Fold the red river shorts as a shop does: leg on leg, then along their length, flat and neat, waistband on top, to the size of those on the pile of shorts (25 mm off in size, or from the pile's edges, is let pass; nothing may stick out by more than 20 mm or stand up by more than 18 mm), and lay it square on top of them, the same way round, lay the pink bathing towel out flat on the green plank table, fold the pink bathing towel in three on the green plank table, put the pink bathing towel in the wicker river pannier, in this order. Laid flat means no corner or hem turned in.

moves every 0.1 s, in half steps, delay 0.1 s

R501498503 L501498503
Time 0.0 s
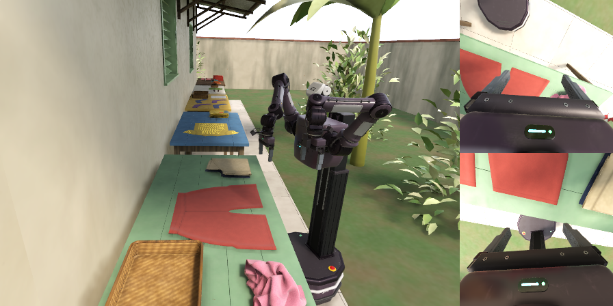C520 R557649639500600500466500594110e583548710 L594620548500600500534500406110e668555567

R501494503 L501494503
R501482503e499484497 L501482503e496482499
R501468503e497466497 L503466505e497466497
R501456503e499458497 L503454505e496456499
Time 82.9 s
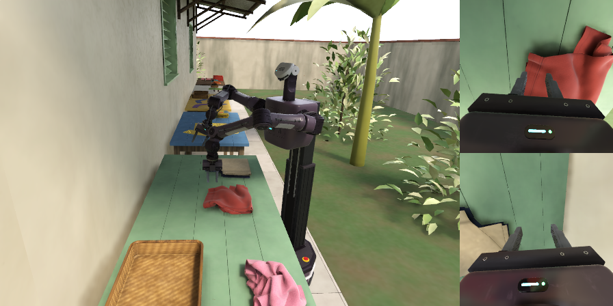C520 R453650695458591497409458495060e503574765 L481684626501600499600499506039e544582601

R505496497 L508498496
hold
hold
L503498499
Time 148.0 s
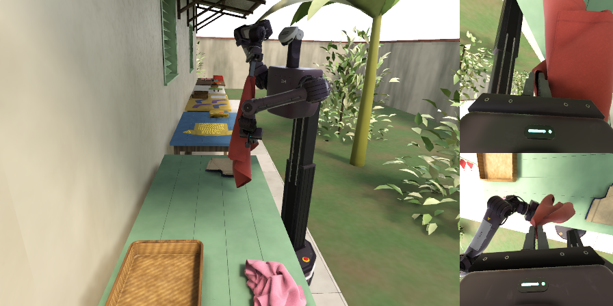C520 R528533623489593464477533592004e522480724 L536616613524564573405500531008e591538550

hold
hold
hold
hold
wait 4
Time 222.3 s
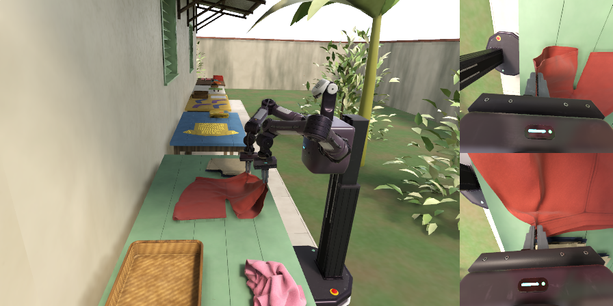C520 R535686667500600500400500495004e570591727 L550658577509600501401509495003e589570519

hold
hold
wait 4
B498500500
B488500500
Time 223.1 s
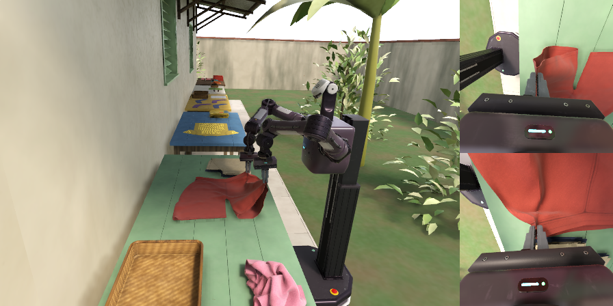C520 R535686667500600500400500495004e570591727 L550658577509600501401509495003e589570519

B474500500
B460500501
B450500501
L511496499 B444500501
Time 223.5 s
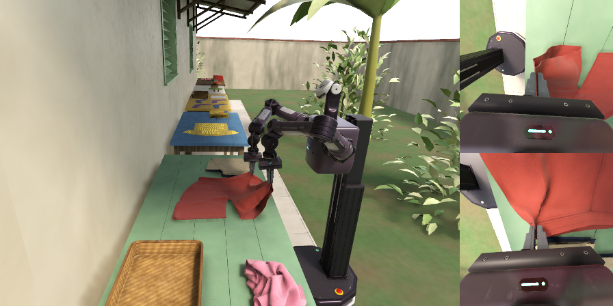C520 R545686667500600500400500495004e580591728 L559659577509600501401509495003e599570519

B444500500
B449501500
B459501501
B472500501
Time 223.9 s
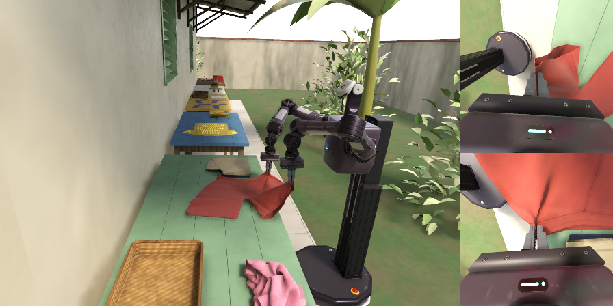C520 R571685669499600500400499495004e604591729 L586658578508600501400508495003e624570521

B487500500
hold
hold
hold
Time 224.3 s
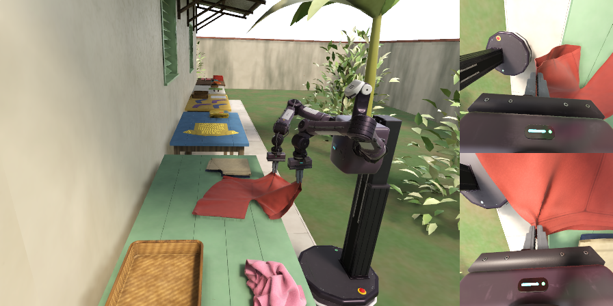C520 R578686669499600500400499495004e612591729 L593658579509600501401509495003e631570521

hold
hold
hold
R500500500
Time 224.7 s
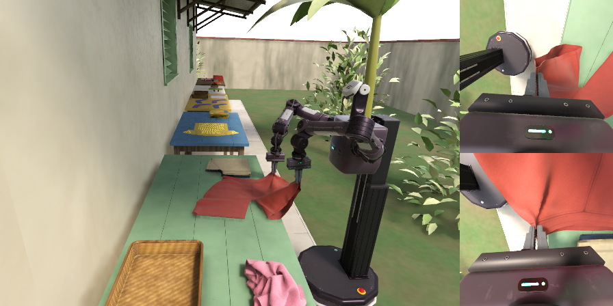C520 R577685669499600500400499495004e612591729 L593658579509600501401509495003e631570521

hold
hold
hold
hold
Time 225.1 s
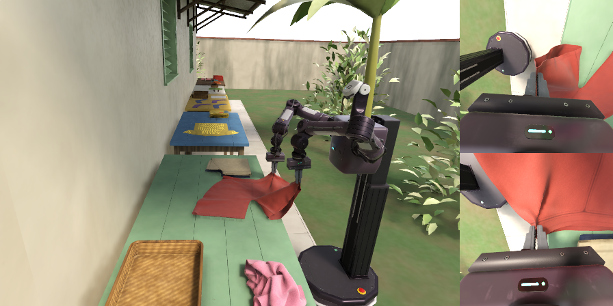C520 R577686669500600500400500495004e612591729 L592659579509600501401509495003e631570521

R502496501
hold
hold
hold
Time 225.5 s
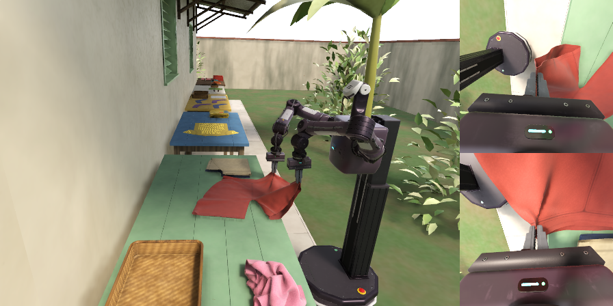C520 R577685669500600500400500495004e612591729 L592658579509600501401509495003e631570521

hold
hold
hold
hold
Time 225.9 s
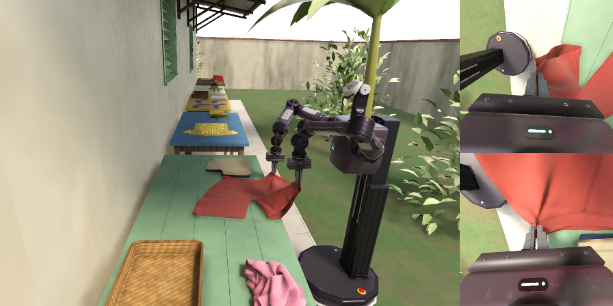C520 R577685669500600500400500495004e612591729 L592658579509600501401509495003e631570521

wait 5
L496498501
R502498501500502500500 L487496500499502502500
R500496500 L477492499499502504500
R497496501500504500500 L467490498501504504500
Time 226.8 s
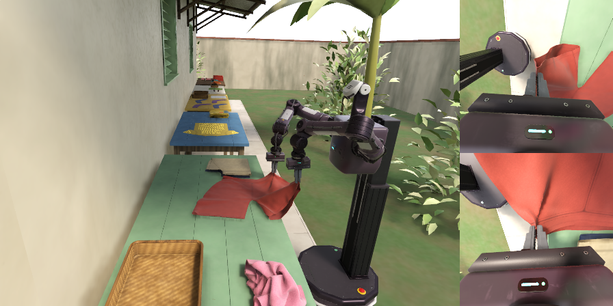C520 R577685669500600500400500495004e612591729 L591658579508600500400508496003e631570522

R497496501500506500500 L461490498501504504500
R499496502 L458490499500504506500
R499494502500504500500 L456490500500504506500
R497494501500506500500 L458490499500504506500
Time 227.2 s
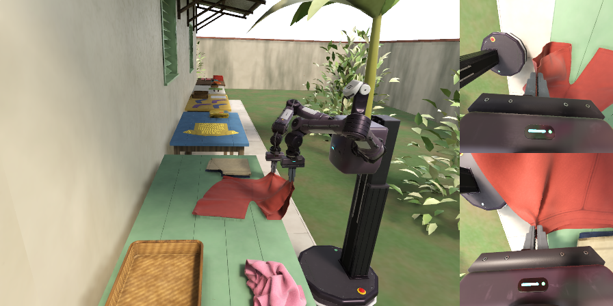C520 R576685669500600500400500498004e612591729 L582656578505600500400505498003e628569525

R497496501 L461490498500504506500
R499496502500504500500 L465490499501504504500e489492522
L475492500
L484494499499502504500
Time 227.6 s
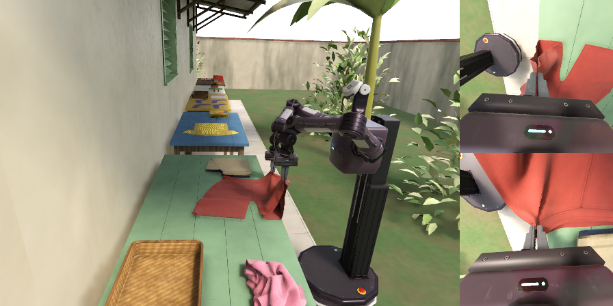C520 R575684669500600500400500502004e612591729 L573654578501600500400501502003e626568528

R502498501
L500498500
hold
hold
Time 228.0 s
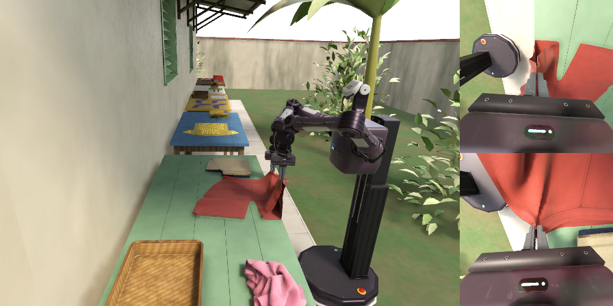C520 R575684670500600500400500502004e612591729 L570654578500600500400500502003e626567530

hold
B501500500
B506499500
B513498500
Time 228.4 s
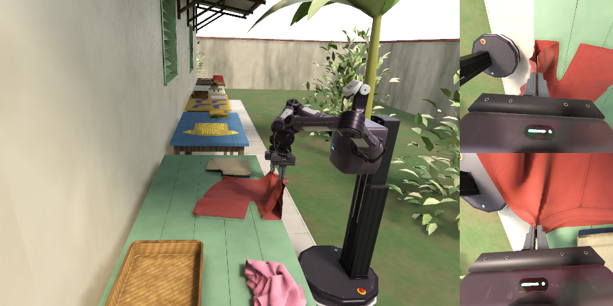C520 R575684670500600500400500502004e612591729 L570654578500600500400500502003e625567530

B521498500
B528497500
B534496499
B538496499
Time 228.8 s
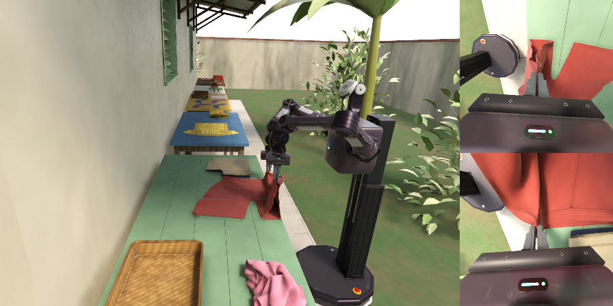C520 R566684670499600500400499502004e603591729 L561654578500600500400500502003e616568530

B542496500
B545495500
B547494500
B547494499
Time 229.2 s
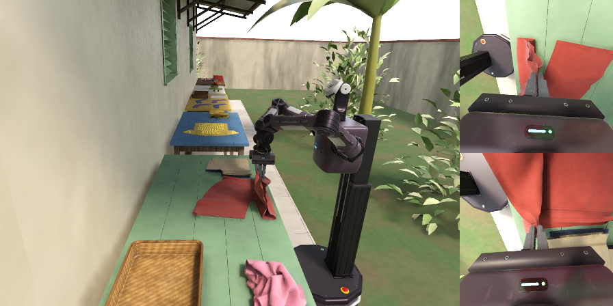C520 R548684671500600500400500502004e584591731 L543654579500600500400500503003e598567531

B546495499
B543496500
B540496500
B535496500
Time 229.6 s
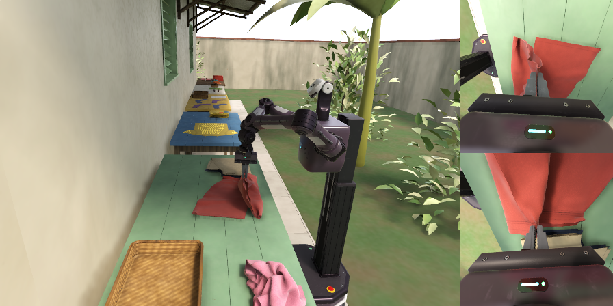C520 R527684673500600500400500502004e564591732 L521654581500600500400500503003e577567532

B529497500
B523497500
B516498499
B508499500
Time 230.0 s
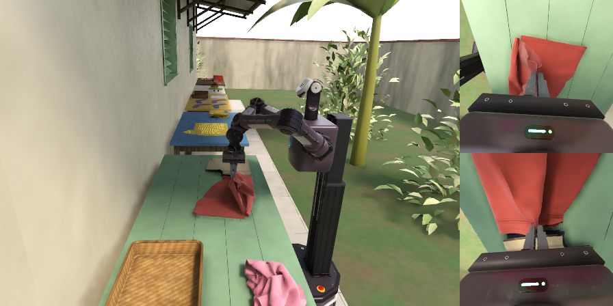C520 R513684673500600500400500502004e551591733 L508654582500600500400500503003e564567533

hold
hold
hold
hold
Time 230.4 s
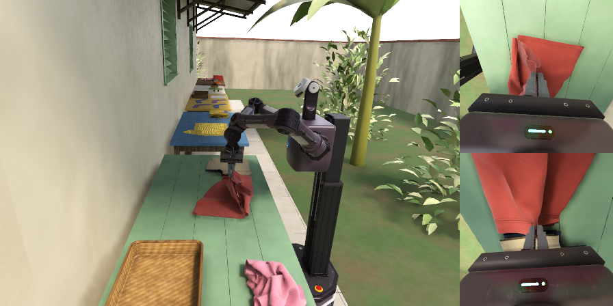C520 R512684673499600500400499502004e549591733 L507654582500600500400500503003e562567533

hold
R500498500
hold
hold
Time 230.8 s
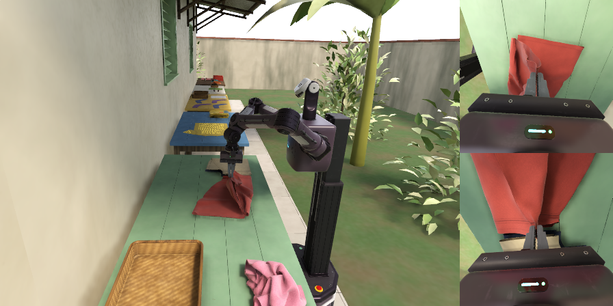C520 R511684673500600500400500502004e548591733 L506654582500600500400500503003e561567533

hold
hold
hold
hold
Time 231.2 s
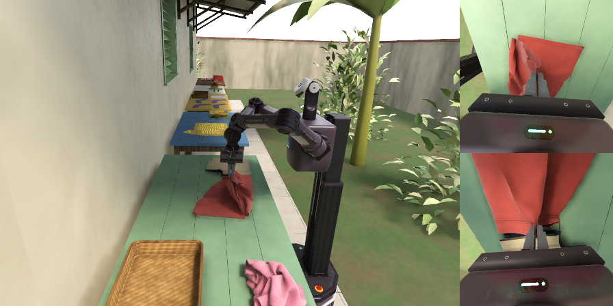C520 R511684673500600500400500502004e549591733 L506654582500600500400500503003e561567533

hold
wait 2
R500500500 L496502499
R497500501 L488508498
R494504500 L478518497
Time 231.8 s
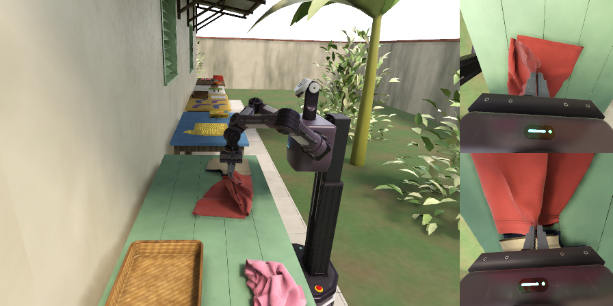C520 R511684673500600500400500502004e548591733 L505654582500600500400500503003e561568533

R489506501 L468524496
R487508500 L463530496
R487508500 L461532496
R487508502 L462534494
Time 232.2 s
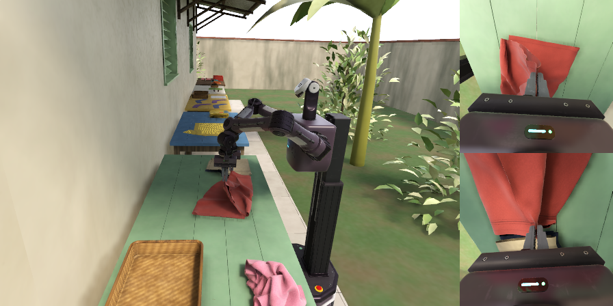C520 R508686673500600500400500502004e547591732 L498661581500600500400500503003e556570537

R489508501500500500500 L464534495
R489510501 L465536497
R487510500 L465536497
R487510502 L466538495500500506500
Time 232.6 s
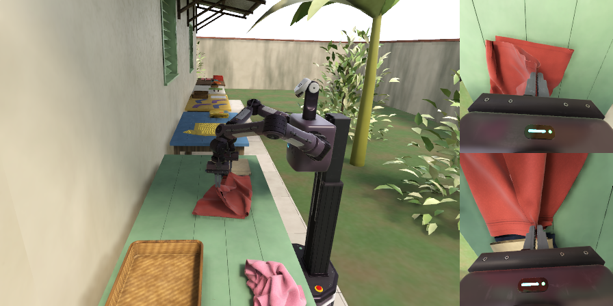C520 R505688674500600500400500502004e546593730 L489669580500600500400500503003e551575541

R487512502 L466540493499502510500e479536506
R487512500 L466540493501502511500e480540504
R489512501 L466540495501502511500e482540503
R489514501 L468542496498502512500e482544503
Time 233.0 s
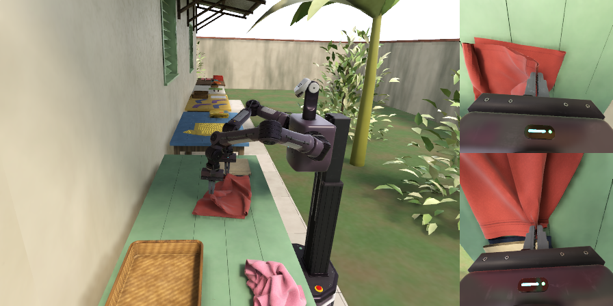C520 R502691674500600500400500502004e544594729 L481678579494600500400494504003e546582543

R487516500 L472544495498502512500
R489518503 L474544496501502511500
R491518503 L478544497501502511500
R491518501 L482544498499502510500
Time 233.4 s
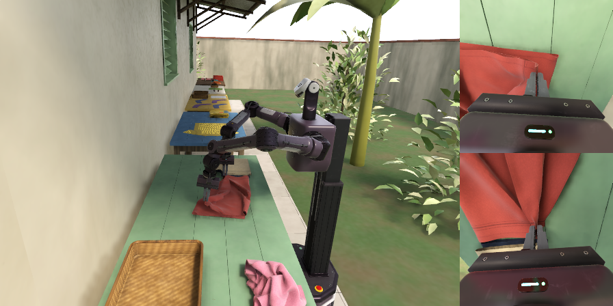C520 R499695674500600500400500502004e543596727 L474688578486599499401486505003e544590542

R492520499 L484540497499500510500
R493516502 L490530499
R497508501 L494520498501500504500
R500504500
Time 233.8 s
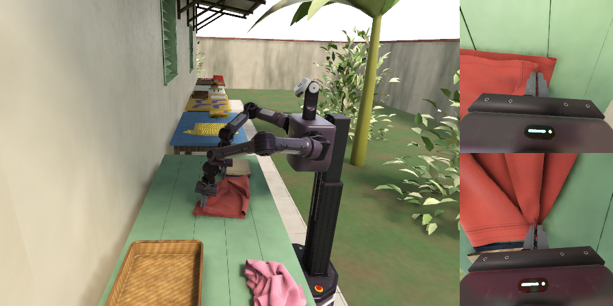C520 R497699675500600500400500502004e541598725 L470697578481598499402481506003e542596543

L503502499
L502498501499500502500
hold
hold
